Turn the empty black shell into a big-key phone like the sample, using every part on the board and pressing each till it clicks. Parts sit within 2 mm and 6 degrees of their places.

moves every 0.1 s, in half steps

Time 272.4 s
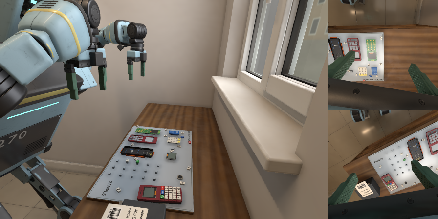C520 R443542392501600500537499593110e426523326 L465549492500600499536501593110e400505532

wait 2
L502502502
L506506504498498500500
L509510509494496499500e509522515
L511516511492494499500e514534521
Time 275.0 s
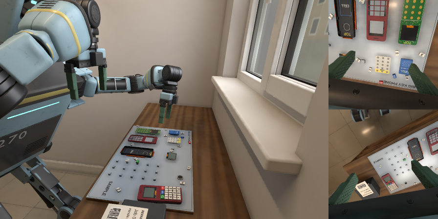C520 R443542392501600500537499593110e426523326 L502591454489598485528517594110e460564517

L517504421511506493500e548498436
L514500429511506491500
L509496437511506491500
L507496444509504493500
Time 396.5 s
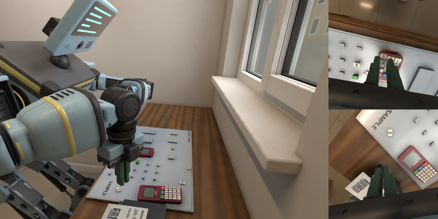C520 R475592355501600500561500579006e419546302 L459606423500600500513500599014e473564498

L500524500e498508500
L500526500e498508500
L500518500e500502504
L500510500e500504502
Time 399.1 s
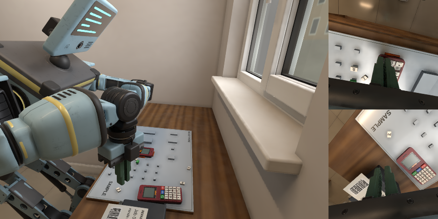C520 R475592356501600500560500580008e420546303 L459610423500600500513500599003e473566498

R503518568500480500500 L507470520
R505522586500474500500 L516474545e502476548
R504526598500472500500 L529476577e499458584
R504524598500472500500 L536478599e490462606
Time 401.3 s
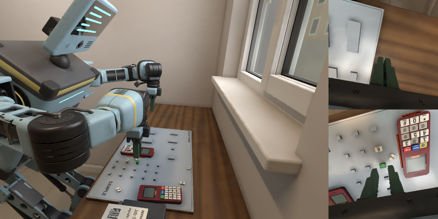C520 R478606406501600500513500599021e451550334 L485592494500600500513500599003e448554560

R500534500
R500524500
R500514500
hold
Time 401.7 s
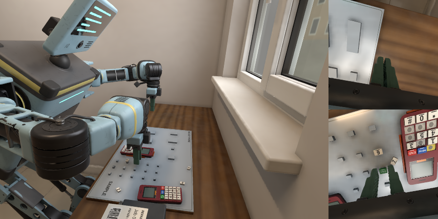C520 R478612406501600500513500599021e451553334 L485593494500600500513500599003e448554560

hold
R500500500500502500490
hold
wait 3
R500500500500498500495
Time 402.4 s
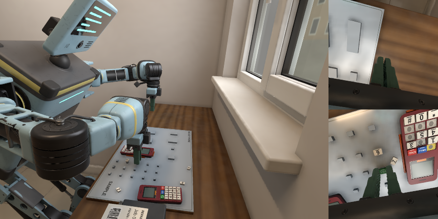C520 R478612406501600500514500599015e451553334 L485593494500600500513500599003e448554560

hold
hold
R500486500
R500474504e502478504
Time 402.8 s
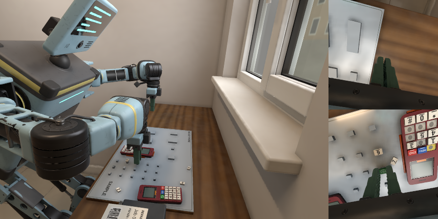C520 R478611406501600500513500599014e451553334 L485593494500600500513500599003e448554560

R497472522 Le500492500
R492480546
R487488578
R484492599
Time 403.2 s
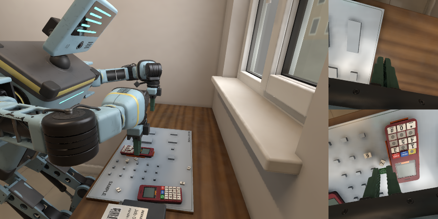C520 R477606413501600500513500599014e454550342 L485592494500600500513500599003e448553560

R485496589
R490496562500500500500
R495498532
hold
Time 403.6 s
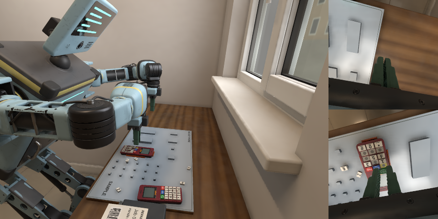C520 R474605430500600500513500599014e459549354 L485593494500600500513500599003e448553560

hold
hold
R502514500
R502526500
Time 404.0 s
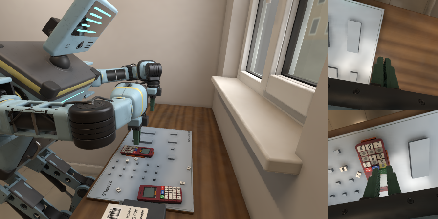C520 R474606430501600500513500599014e459550354 L485592494500600500513500599003e448553560

R500526500
R500516500
R500510500
R500504500500500500514
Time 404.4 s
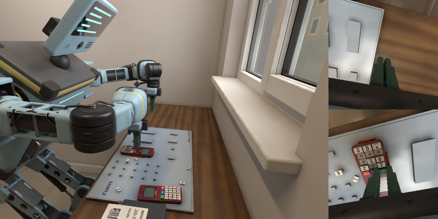C520 R474610430501600500513500599014e459552355 L485593494500600500513500599003e448553560

R500502500500500500505
hold
hold
R500500500
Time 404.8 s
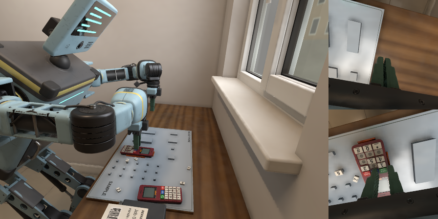C520 R474610430501600500513500599020e459552355 L485593494500600500513500599003e448553560

R500496500
R500494500
R500494500
hold
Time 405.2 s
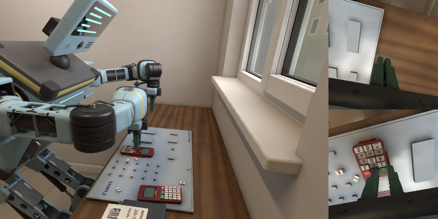C520 R474609430501600500513500599019e459552354 L485593494500600500513500599003e448553560

hold
hold
R500500500500500500487
hold
hold
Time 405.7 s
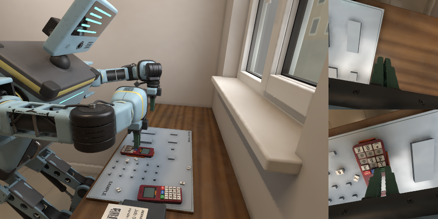C520 R474609430501600500513500599003e459552354 L485593494500600500513500599003e448553560

hold
R500502500
R500506500
R500508500
